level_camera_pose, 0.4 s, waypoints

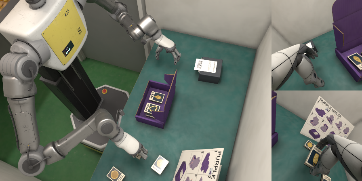R -140 1062 269, 0 100 -1, 80 -1 -59, 70, tips 11 7 134, 26 93 135, 7 93 136, -11 46 60. L 29 1061 754, -6 98 -20, -96 0 29, 85, tips 10 -1 134, 26 -102 136, 7 -102 135, -11 -43 71. Base. Camera 1188, -12 87 47, 99 13 0
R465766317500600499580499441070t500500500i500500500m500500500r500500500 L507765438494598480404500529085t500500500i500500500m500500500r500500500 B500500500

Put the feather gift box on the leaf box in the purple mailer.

R465765357500600500591500458055t501514500i499493500m500493499 L507765439494598480404500529086
